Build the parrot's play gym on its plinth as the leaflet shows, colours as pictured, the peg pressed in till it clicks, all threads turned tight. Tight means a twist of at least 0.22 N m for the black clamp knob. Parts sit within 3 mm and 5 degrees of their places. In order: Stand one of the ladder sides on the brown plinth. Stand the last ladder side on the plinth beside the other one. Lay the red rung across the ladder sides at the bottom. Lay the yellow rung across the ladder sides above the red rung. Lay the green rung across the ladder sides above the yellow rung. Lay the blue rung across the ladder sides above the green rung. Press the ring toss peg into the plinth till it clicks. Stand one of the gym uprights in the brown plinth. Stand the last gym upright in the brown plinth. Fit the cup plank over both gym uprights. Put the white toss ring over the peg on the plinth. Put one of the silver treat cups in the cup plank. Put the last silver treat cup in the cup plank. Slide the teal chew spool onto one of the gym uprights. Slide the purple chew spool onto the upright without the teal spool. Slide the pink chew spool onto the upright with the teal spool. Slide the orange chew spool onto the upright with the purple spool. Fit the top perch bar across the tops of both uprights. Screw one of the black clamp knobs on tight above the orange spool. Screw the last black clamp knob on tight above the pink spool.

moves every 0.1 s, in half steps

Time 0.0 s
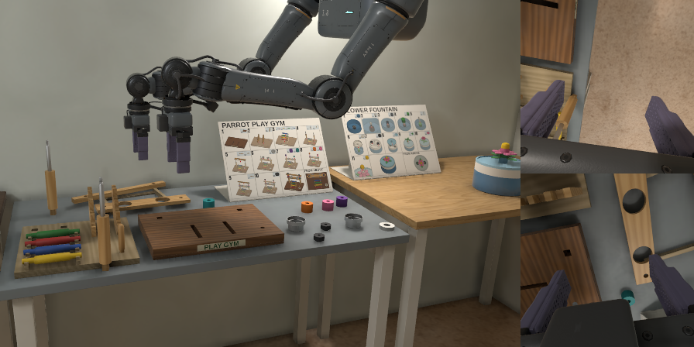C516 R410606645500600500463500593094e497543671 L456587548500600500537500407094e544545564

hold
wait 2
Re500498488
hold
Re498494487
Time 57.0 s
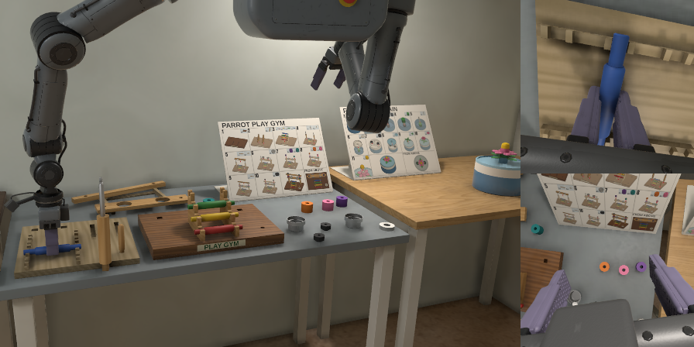C516 R556552678469587539578500562094e573557584 L371652562500600500465500594019e395516534

L505464504
L525454517
L556456531
L575460542
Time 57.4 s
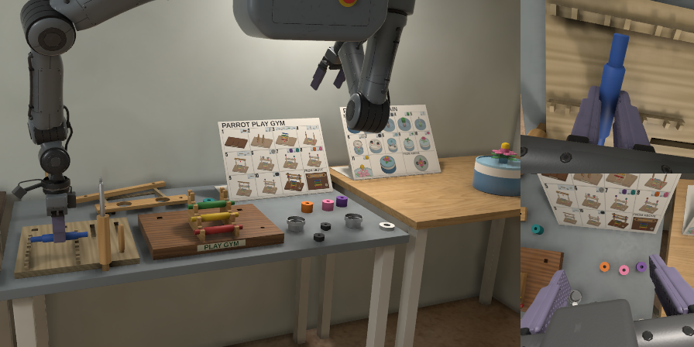C516 R556552678469587539578500562094e573557584 L377643565499600500465500594019e391508531

L581464547
L582466549
L583466551500498500500
L583464551
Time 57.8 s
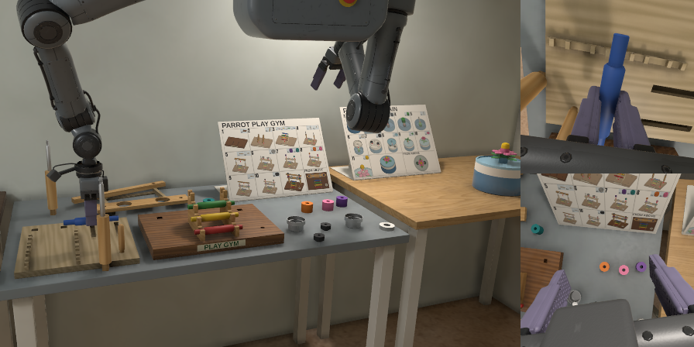C516 R556552678469587539578500562094e573557584 L395635576499600500465500594019e390505531

L583464551
L582466549
L584466548
L585466550
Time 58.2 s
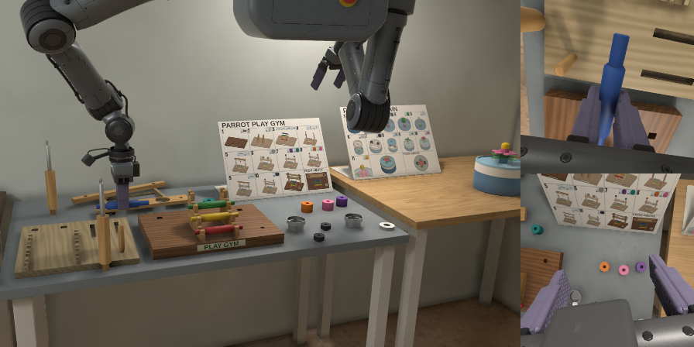C516 R556552678469587539578500562094e573557584 L414627587499600500464500593019e391509534

L583466551
L583468551
L585472550
L586476551500498500500
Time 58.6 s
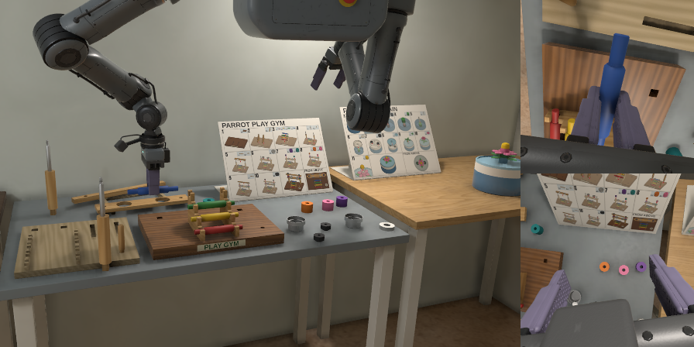C516 R556552678469587539578500562094e573557584 L430620597499600500464500593019e395519541

L586482551
L589492552
L589500552e544550579
L589508552e539532594
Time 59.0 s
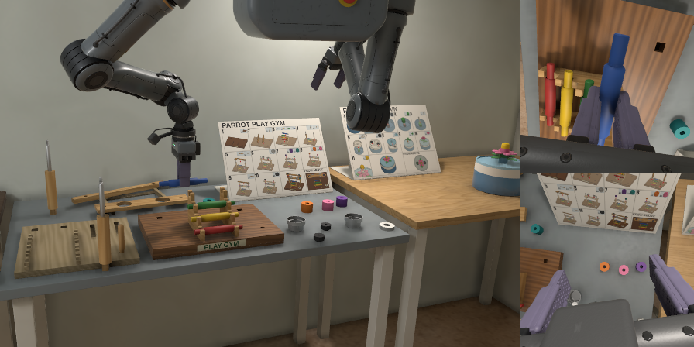C516 R556552678469587539578500562094e573557584 L452617609499600500464500593019e404531556

L582516549e534516597
L562520536e526506574
L536520522e520506537
L514512507e510506512
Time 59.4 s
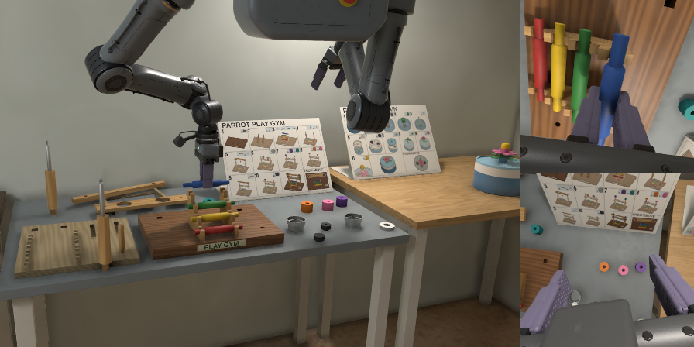C516 R556552678469587539578500562094e573557584 L466621618499600500464500593019e411534571

hold
hold
hold
L501512502
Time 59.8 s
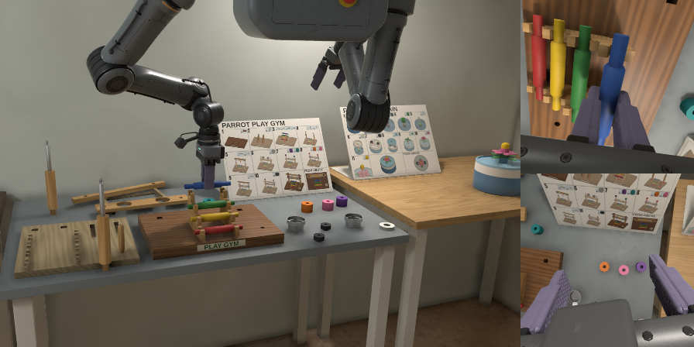C516 R556552678469587539578500562094e573557584 L466622618499600500464500593019e411534572

L501524502500498500500
L500530500
L499530498
L500518500
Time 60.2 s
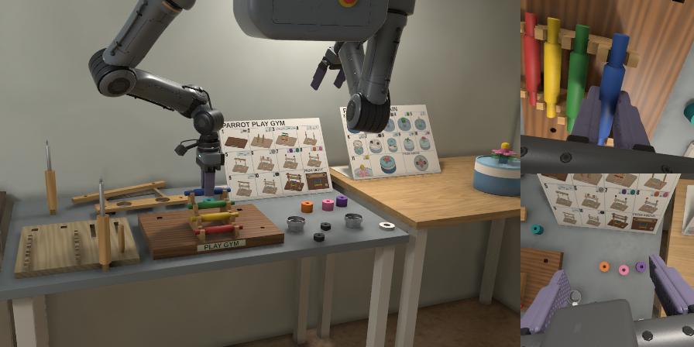C516 R556552678469587539578500562094e573557584 L466627618499600500463500593019e413536571

hold
hold
L500502500500500500514
hold
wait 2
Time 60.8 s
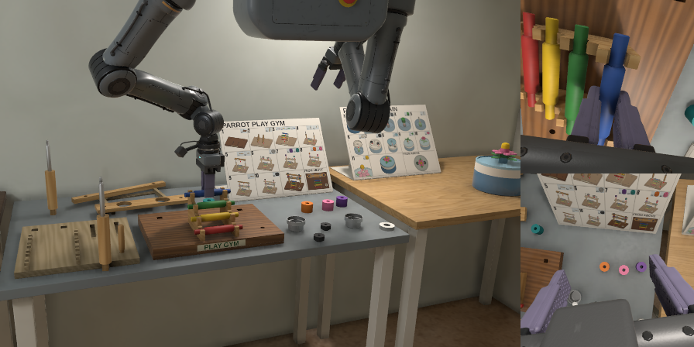C516 R556552678469587539578500562094e573557584 L466628618499600500463500593019e413536571

hold
hold
L500496500
L500480500
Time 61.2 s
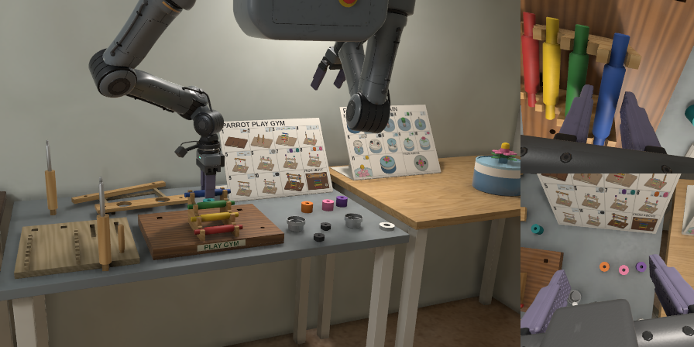C516 R556552678469587539578500562094e573557584 L466628618499600500463500593033e413536571

L496464498500500500509
L477460479
L452466455
L432480437
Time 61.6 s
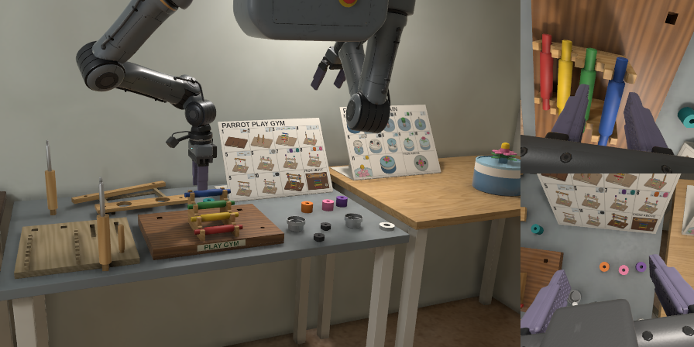C516 R556552678469587539578500562094e573557584 L459620611499600500463500593042e407531566

L425494432
L423504429
L421510427
L420514428
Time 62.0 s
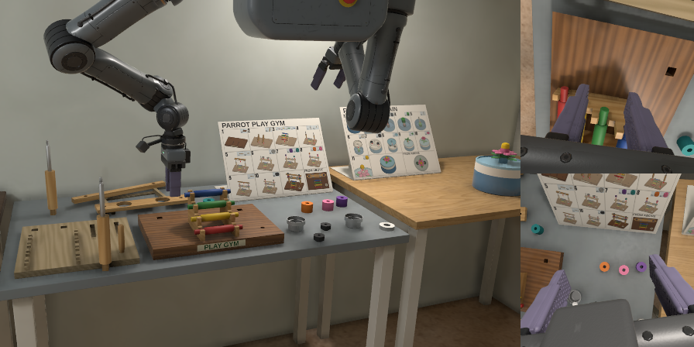C516 R556552678469587539578500562094e573557584 L442621595499600500463500593042e395520549

L421516430
L424518430501500497500
L424522430
L424526430
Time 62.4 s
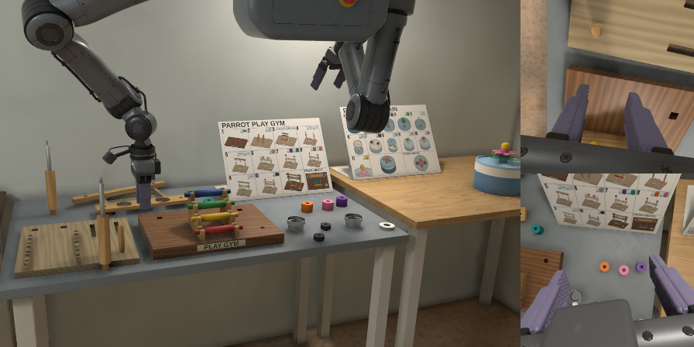C516 R556552678469587539578500562094e573557584 L424626580500600500463500593042e389506536

L427526433
L442520447
L461514466
L482508483
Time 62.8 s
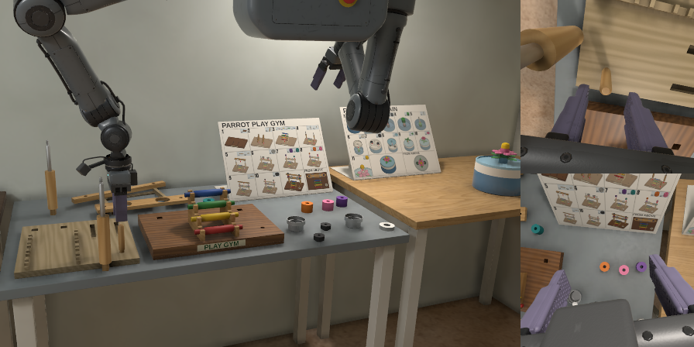C516 R556552678469587539578500562094e573557584 L413630570500600500463500593042e388500531

hold
hold
hold
L503512501501502502500
L504528502
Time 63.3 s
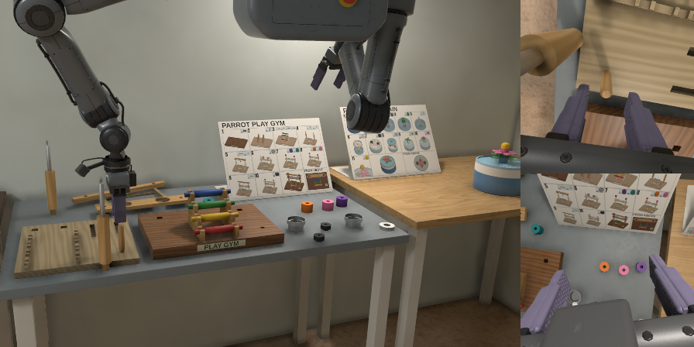C516 R556552678469587539578500562094e573557584 L413631570500600500463500593042e388500531

L506544501
L503552501
L502546499
L500534500
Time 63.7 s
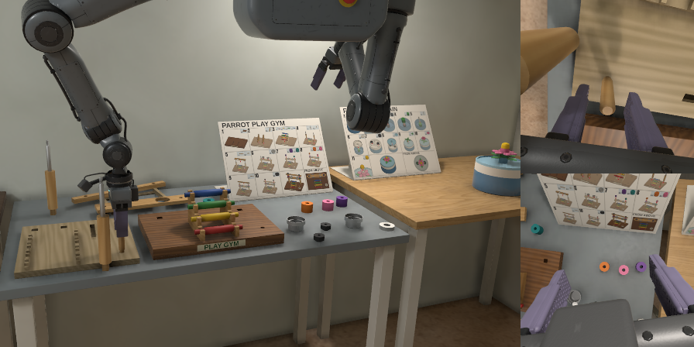C516 R556552678469587539578500562094e573557584 L414641570500600500464500593042e391508533

L500518500
hold
hold
L498500501500500500460
L500500500500500500460
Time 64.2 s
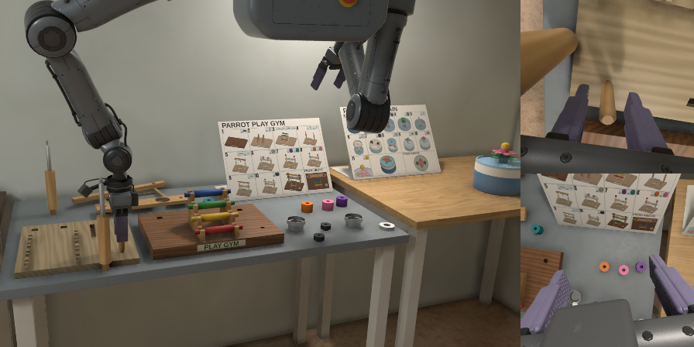C516 R556552678469587539578500562094e573557584 L414643570500600500464500593042e392510533

L501500502500500500460
hold
hold
L500498500500500500473
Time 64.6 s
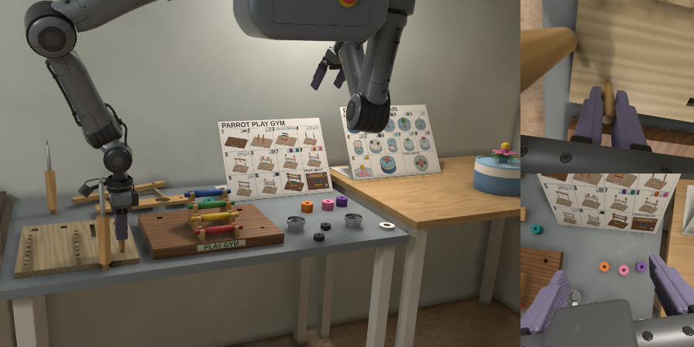C516 R556552678469587539578500562094e573557584 L414643570500600500464500593015e392510533

hold
hold
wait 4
L500482500
L504464502
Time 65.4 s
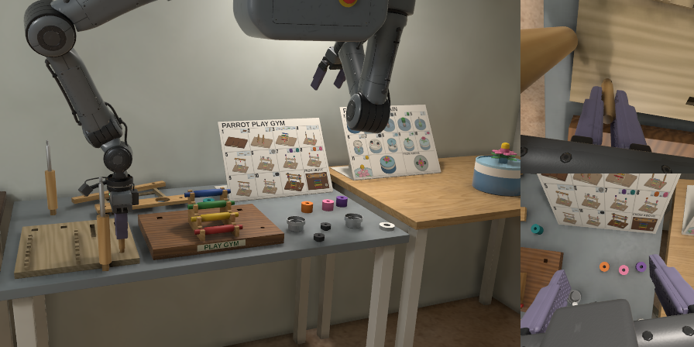C516 R556552678469587539578500562094e573557584 L414643570500600500464500593015e391509533

L525454512
L554452524e492488510
L577456534
L584460538
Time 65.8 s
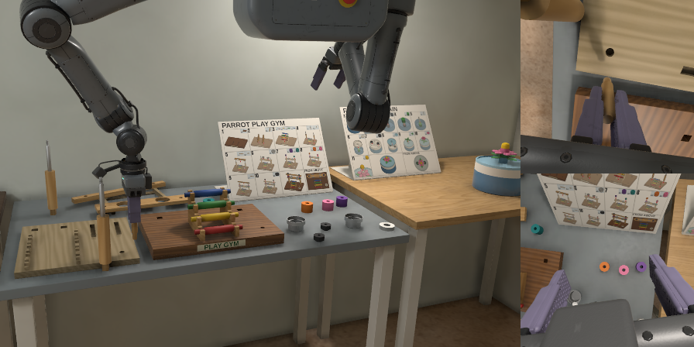C516 R556552678469587539578500562094e573557584 L425631575500600501464499593015e390506534

L589462538
L587460539
L589460538
L588462540
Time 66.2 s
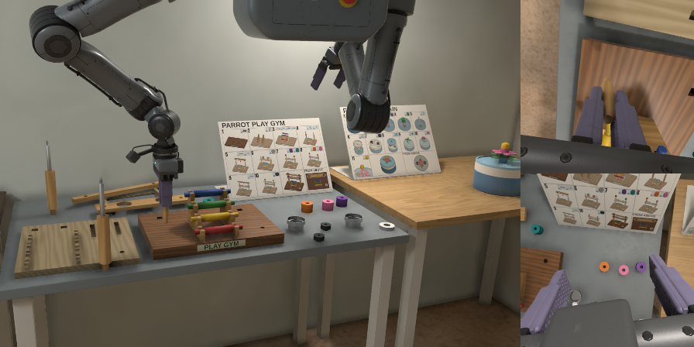C516 R556552678469587539578500562094e573557584 L444622583500600501464499593015e393514539

L587462539
L587462539
L590464539e551564582
L593468540e554552608
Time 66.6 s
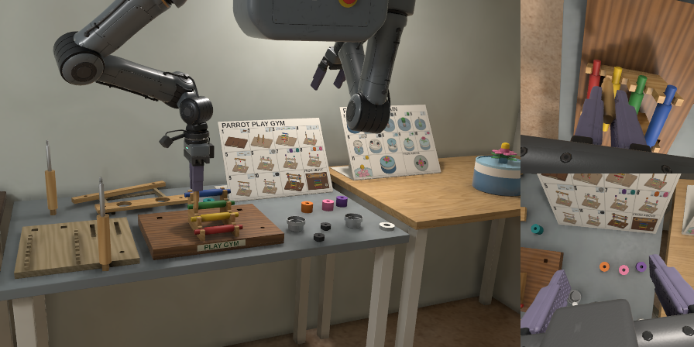C516 R556552678469587539578500562094e573557584 L464614592500600501464499593015e401528553

L594476542e557536628
L594488542e561516644
L593506540e565502639
L587524539e570496619
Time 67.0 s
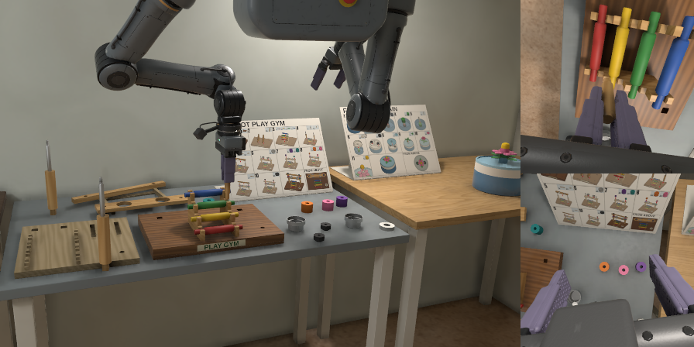C516 R556552678469587539578500562094e573557584 L485611601499600501464499593015e415532582

L581546533e569494596
L573562531e567502566
L567570530e568516535
L562570526e565526515
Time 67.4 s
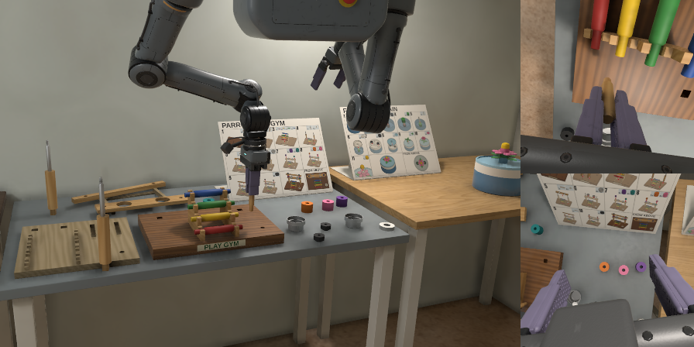C516 R556552678469587539578500562094e573557584 L501624608499600500464500593015e431533598

L545558518e548522504
L525540510
L509520503
L503506501
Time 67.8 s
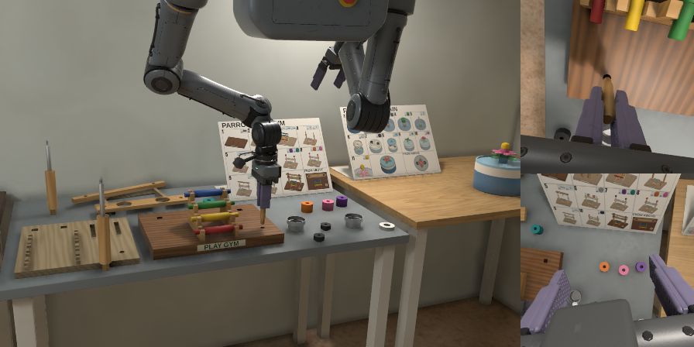C516 R556552678469587539578500562094e573557584 L508633611499600500464500593015e439537599

hold
L500500500
L500502500
L500510500
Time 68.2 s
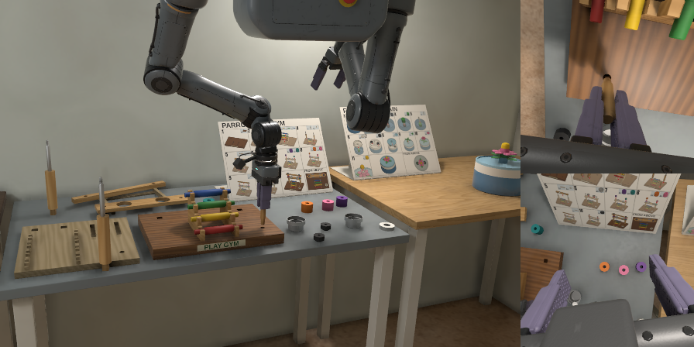C516 R556552678469587539578500562094e573557584 L508634611500600500464500593015e439537598

L499522498
L499528498
L500528500
L499522498
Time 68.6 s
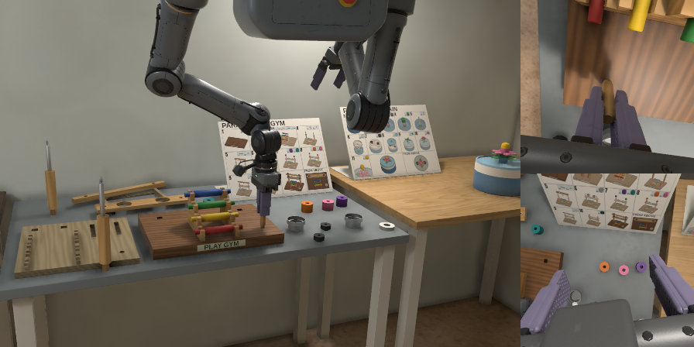C516 R556552678469587539578500562094e573557584 L508639611500600500464500593015e440538598

L499520498
L497518499
L497520499
hold
